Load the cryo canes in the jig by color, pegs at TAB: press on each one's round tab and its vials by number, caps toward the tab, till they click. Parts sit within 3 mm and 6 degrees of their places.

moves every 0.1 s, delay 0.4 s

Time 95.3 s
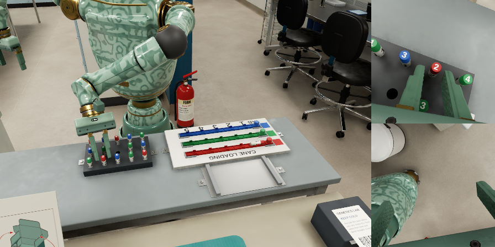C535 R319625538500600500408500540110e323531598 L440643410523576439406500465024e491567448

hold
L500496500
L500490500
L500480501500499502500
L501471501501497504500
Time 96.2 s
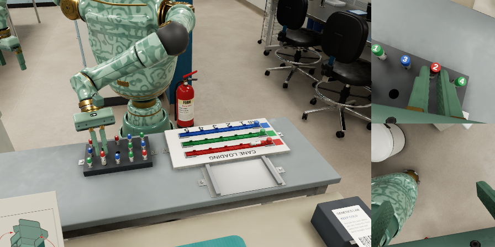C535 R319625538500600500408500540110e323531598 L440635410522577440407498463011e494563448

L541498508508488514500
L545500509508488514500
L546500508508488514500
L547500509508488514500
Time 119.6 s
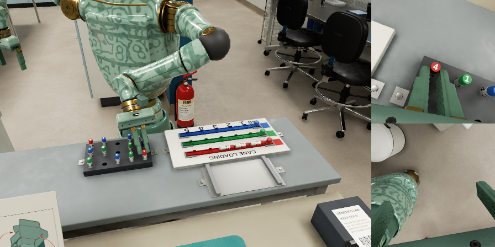C535 R319625538500600500408500540110e323531598 L469642416524575438407500464011e522570452

L500475500501498502500
L501469500503496505500
L504473500505493509500
L507483501507490513500
L510492501507488514500
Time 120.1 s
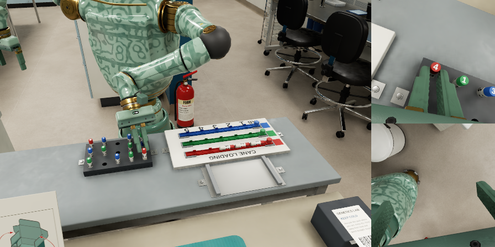C535 R319625538500600500408500540110e323531598 L469638416523575439407500464011e523567453

L513497502508487514500
L517499503508488514500
L521499503508488515500
L524499504507488514500
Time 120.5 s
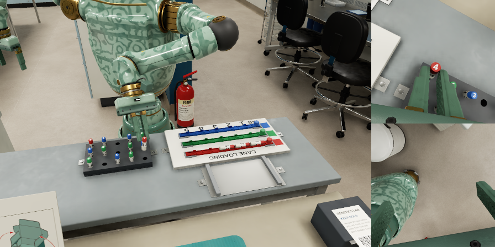C535 R319625538500600500408500540110e323531598 L471629417518583447412490453011e531564456

L526499505507488514500
L526500505508488514500
L526500504508488514500
L526500505508488514500
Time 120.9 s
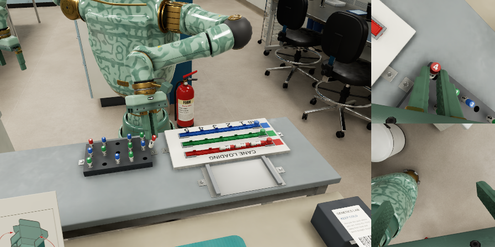C535 R319625538500600500408500540110e323531598 L478628417508591460426479437011e543566464

L526500505508488514500
L525500505508488514500
L526500505508488515500
L526500504507488515500
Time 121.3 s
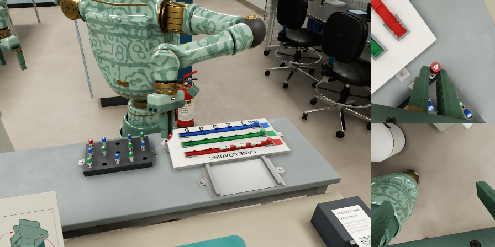C535 R319625538500600500408500540110e323531598 L489628419495596471443473422011e555569474

L526500505508488514500
L526502505508488514500
L525504505508488514500
L526509505508488514500
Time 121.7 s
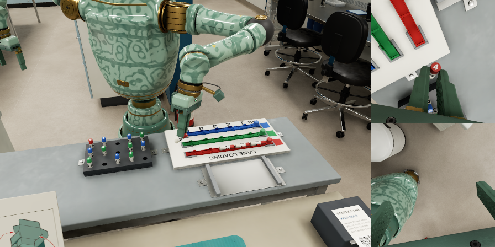C535 R319625538500600500408500540110e323531598 L500628421479596480464473411011e563571485

L525512505507488514500
L522515505507488514500
L518515504508488514500e503506512
L515515503508488514500e502506508
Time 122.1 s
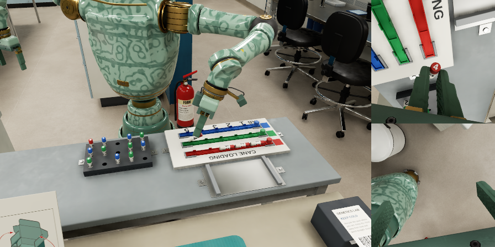C535 R319625538500600500408500540110e323531598 L511629423462591486485479403011e568573494

L512514502507488514500e501505506
L507510502506490511500
L504506502504493508500
L501503501502497504500
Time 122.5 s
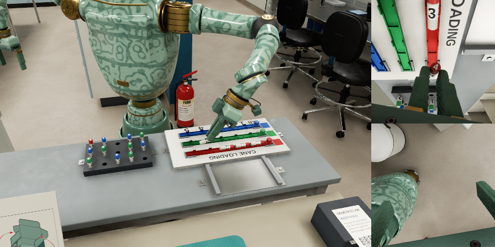C535 R319625538500600500408500540110e324531598 L520636424446583488506489401011e570576499

L500501500501499502500
hold
hold
L500503501
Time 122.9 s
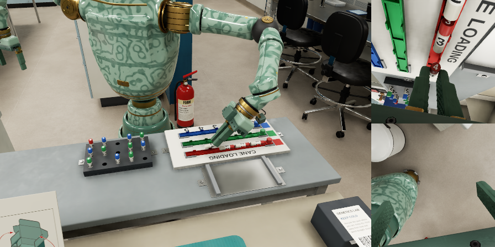C535 R319625538500600500408500540110e323531598 L523640425436576486520499402011e570576500

L500507501
L500508501
L500506500
L499503500
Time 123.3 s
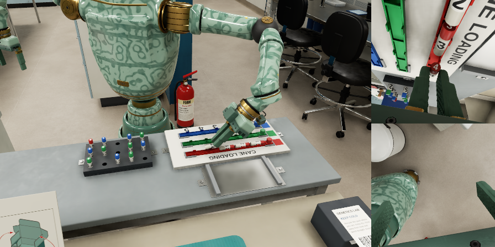C535 R319625538500600500408500540110e323531598 L523640425435575487520500402011e570576500

L497502500
L497503500
L499503500
L500503500
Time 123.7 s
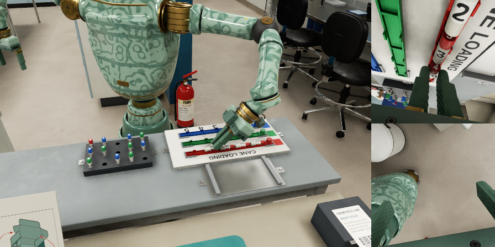C535 R319625538500600500408500540110e323531598 L523643425435575487520500402011e570576499

L500502500500500499512
hold
hold
hold
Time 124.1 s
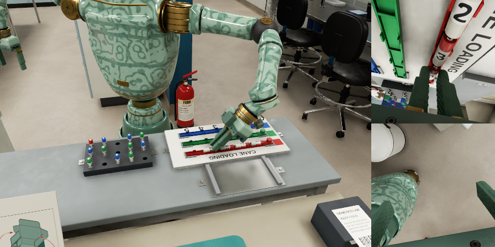C535 R319625538500600500408500540110e323531598 L522644425435575487520500402011e570576498

hold
L501495501
L501491501
L501492500
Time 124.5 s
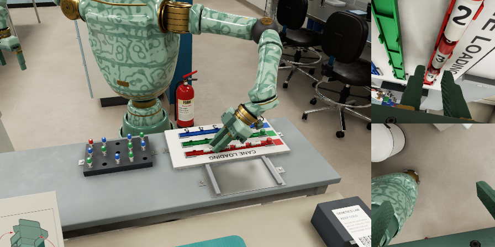C535 R319625538500600500408500540110e323531598 L522644425436575487520499402023e570576498

hold
L500499500
hold
L500499501500500501477
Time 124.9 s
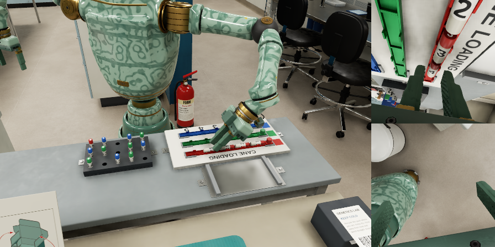C535 R319625538500600500408500540110e323531598 L522642425436576487520499402023e570576499

hold
L501500500500500500500
hold
L500501500
L499505500500500499500
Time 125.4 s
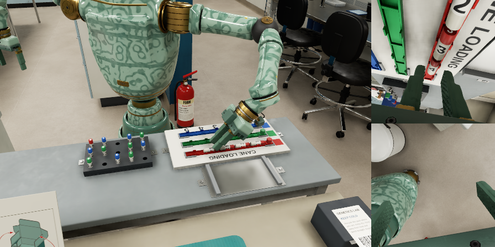C535 R319625538500600500408500540110e323531598 L522642425435575487520500402006e570576499

L498507500
L498508500500500499500
L498510500
L498511500501500499500
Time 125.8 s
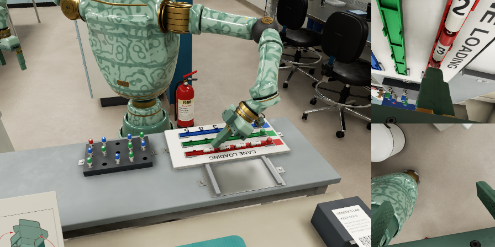C535 R319625538500600500408500540110e323531598 L522642425436575487520499402000e570576499

hold
hold
L499505501
L500498501501500500500
